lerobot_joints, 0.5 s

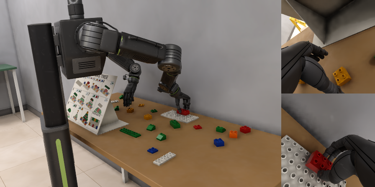R joints 72 10 -115 76 29 -50 87, 560 16 32, 6 -6 -100, 97 25 4, 26, tips 13 18 104, 21 56 105, 5 57 105, -9 36 47, -18 35 43. L joints 72 61 -110 103 112 -63 -109, 331 244 61, 0 0 -100, 73 68 0, 81, tips 13 10 103, 18 -89 104, 3 -90 105, -11 -90 102, -24 -88 86. Torso joints 768. Base. Camera -147 -1202 506, 35 90 -25, 92 -38 -8
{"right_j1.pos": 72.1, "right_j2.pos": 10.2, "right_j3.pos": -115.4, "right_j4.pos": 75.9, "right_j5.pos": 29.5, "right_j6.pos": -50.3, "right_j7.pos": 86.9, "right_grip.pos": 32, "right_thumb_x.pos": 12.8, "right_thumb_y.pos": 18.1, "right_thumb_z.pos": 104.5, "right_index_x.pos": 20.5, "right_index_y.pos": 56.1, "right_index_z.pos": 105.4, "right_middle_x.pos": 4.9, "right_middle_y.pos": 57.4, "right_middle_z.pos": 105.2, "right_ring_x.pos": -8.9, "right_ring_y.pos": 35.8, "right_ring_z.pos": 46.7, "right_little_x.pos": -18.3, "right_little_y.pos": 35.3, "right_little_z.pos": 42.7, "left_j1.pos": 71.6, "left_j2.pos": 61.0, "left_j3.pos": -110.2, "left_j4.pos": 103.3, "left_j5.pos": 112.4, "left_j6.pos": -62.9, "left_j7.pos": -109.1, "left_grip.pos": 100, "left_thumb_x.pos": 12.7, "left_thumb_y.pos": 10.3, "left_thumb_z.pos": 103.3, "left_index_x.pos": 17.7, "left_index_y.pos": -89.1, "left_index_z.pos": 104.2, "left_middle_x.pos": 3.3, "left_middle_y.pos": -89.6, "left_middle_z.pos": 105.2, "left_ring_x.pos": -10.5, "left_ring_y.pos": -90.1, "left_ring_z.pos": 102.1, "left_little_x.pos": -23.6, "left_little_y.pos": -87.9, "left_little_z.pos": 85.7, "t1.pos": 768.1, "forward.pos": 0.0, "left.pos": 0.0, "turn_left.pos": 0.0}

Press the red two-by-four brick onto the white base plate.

{"right_j1.pos": 70.9, "right_j2.pos": 9.4, "right_j3.pos": -115.5, "right_j4.pos": 73.6, "right_j5.pos": 29.1, "right_j6.pos": -49.2, "right_j7.pos": 86.6, "right_grip.pos": 13, "right_thumb_x.pos": 17.7, "right_thumb_y.pos": 51.6, "right_thumb_z.pos": 91.5, "right_index_x.pos": 17.5, "right_index_y.pos": 37.1, "right_index_z.pos": 97.4, "right_middle_x.pos": 4.9, "right_middle_y.pos": 43.3, "right_middle_z.pos": 100.2, "right_ring_x.pos": -9.1, "right_ring_y.pos": 36.0, "right_ring_z.pos": 46.4, "right_little_x.pos": -17.9, "right_little_y.pos": 35.3, "right_little_z.pos": 42.7, "left_j1.pos": 71.5, "left_j2.pos": 60.8, "left_j3.pos": -110.2, "left_j4.pos": 103.0, "left_j5.pos": 112.5, "left_j6.pos": -63.0, "left_j7.pos": -109.2, "left_grip.pos": 100, "left_thumb_x.pos": 12.7, "left_thumb_y.pos": 10.3, "left_thumb_z.pos": 103.3, "left_index_x.pos": 17.7, "left_index_y.pos": -89.1, "left_index_z.pos": 104.2, "left_middle_x.pos": 3.3, "left_middle_y.pos": -89.6, "left_middle_z.pos": 105.2, "left_ring_x.pos": -10.5, "left_ring_y.pos": -90.1, "left_ring_z.pos": 102.1, "left_little_x.pos": -23.6, "left_little_y.pos": -87.9, "left_little_z.pos": 85.7, "t1.pos": 768.0, "forward.pos": 0.1, "left.pos": 0.0, "turn_left.pos": 0.0}
